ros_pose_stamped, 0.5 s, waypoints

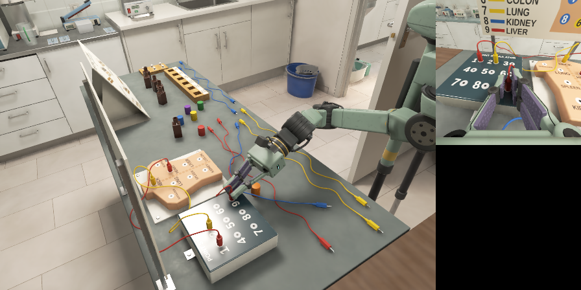R 780 -156 79, 92 11 -36, 13 -99 3, 12. Base. Camera 1032 283 611, -35 -71 -60, -87 49 -7
pose: {position: {x: 0.7799, y: -0.1558, z: 0.0792}, orientation: {x: -0.824, y: -0.060, z: -0.563, w: 0.026}}
gripper: {position: 0.0121}
base: {forward: 0.0000, left: 0.0000, turn_left: 0.000}

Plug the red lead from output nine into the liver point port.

pose: {position: {x: 0.7743, y: -0.1558, z: 0.0808}, orientation: {x: -0.824, y: -0.060, z: -0.563, w: 0.026}}
gripper: {position: 0.0203}
base: {forward: 0.0000, left: -0.0002, turn_left: 0.000}
